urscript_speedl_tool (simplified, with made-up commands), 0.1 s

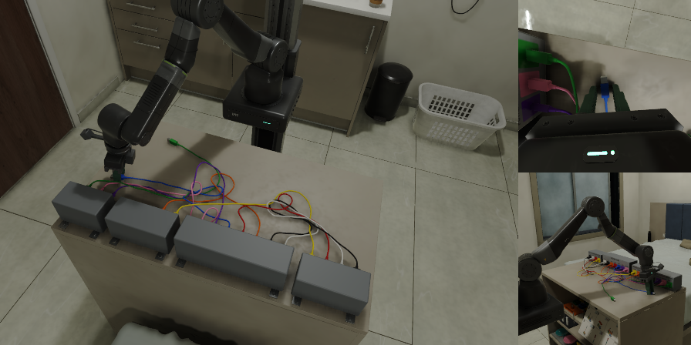R -368 873 759, -17 99 1, 4 0 100, 29. Base. Camera 1739, 5 74 67, 100 -7 0

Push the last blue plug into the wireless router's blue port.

speedl(in_tool([-0.001, -0.005, 0.003, 0.00, 0.00, 0.00]), a=5)
rq_move(255)
set_base([0.000, 0.000, 0.00])
